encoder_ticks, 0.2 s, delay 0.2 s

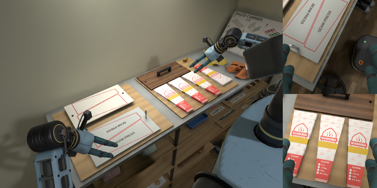R joints 64 102 -56 113 -90 61 -75, 474 -468 1020, 57 0 -82, 0 -100 0, 112, tips 19 -66 131, 19 66 131, -19 66 131, -19 -66 131. L joints 39 50 -12 110 -89 102 -124, 463 221 1021, 15 -55 -82, -97 -26 0, 112, tips 19 66 131, 19 -66 131, -19 -66 131, -19 66 131. Torso joints 654. Base. Camera 63 378 1562, 55 -53 -64, -71 -70 -4
2772,3211,1408,3337,1022,2745,1194,112,19,-66,131,19,66,131,-19,66,131,-19,-66,131,2488,2616,1914,3301,1038,3203,636,112,19,66,131,19,-66,131,-19,-66,131,-19,66,131,654,0,0,2048

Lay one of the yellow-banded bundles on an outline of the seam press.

2769,3212,1405,3338,1020,2739,1195,112,19,-66,131,19,66,131,-19,66,131,-19,-66,131,2483,2618,1913,3302,1036,3198,634,112,19,66,131,19,-66,131,-19,-66,131,-19,66,131,611,0,0,2048
